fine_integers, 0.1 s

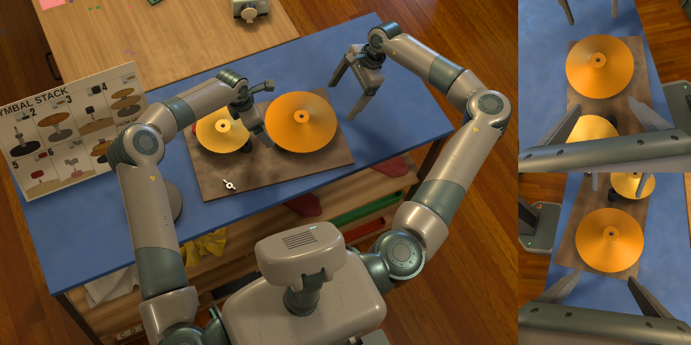R 621 -442 92, 1 34 -94, 100 -5 0, 111. L 634 -193 92, -2 -34 -94, -100 5 0, 111. Base. Camera -245 254 1719, 41 -21 -89, -41 -91 2
62110,-44152,9247,-20824,-19831,-3663,11100,63374,-19304,9243,19795,-20792,3476,11100,0,0,0

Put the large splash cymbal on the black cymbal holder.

62300,-43004,5388,-20826,-19832,-3666,11100,63457,-20800,5410,19800,-20792,3478,11100,-7,1,-1
